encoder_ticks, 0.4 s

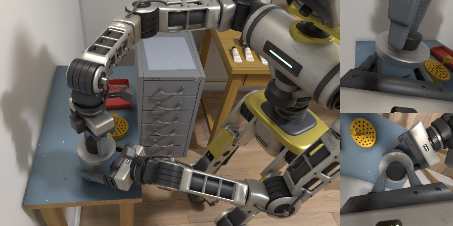R joints 88 17 -84 64 -94 94 -147, 553 -98 116, 0 0 -100, -22 97 0, 50. L joints 25 0 -33 82 -135 33 -32, 557 -102 44, 61 -75 -26, -78 -63 0, 87. Torso joints 383. Base. Camera 664 349 695, -41 -57 -71, -86 49 10
3046,2244,1093,2771,976,3116,377,50,2333,2045,1667,2977,513,2419,1687,87,383,0,0,2048

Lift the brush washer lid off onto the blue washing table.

3071,2304,1108,2760,985,3146,593,40,2333,2046,1667,2977,516,2417,1685,77,383,0,0,2048
